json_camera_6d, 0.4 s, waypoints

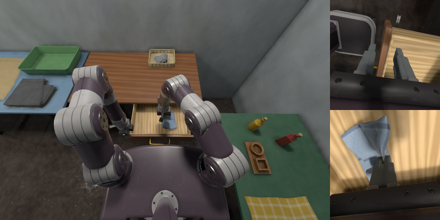R -7 54 969, 0 50 87, -100 -1 1, 3. L -236 152 847, 0 49 87, 1 -87 49, 38. Base. Head 0 60. Camera 1640, 0 -49 -87
{"right": {"position": [-0.007, 0.054, 0.969], "rotation": [-0.009, 0.868, -0.496, -1.000, -0.006, 0.007], "gripper": 0.003}, "left": {"position": [-0.236, 0.152, 0.847], "rotation": [-1.000, -0.006, 0.007, 0.009, -0.869, 0.494], "gripper": 0.038}, "base": [0.000, 0.000, 0.000], "head": [0.000, 1.051]}

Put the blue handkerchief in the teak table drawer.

{"right": {"position": [-0.058, 0.078, 1.011], "rotation": [-0.008, 0.871, -0.492, -1.000, -0.009, 0.000], "gripper": 0.000}, "left": {"position": [-0.236, 0.152, 0.847], "rotation": [-1.000, -0.006, 0.008, 0.009, -0.869, 0.494], "gripper": 0.038}, "base": [0.000, 0.000, 0.000], "head": [-0.001, 1.049]}
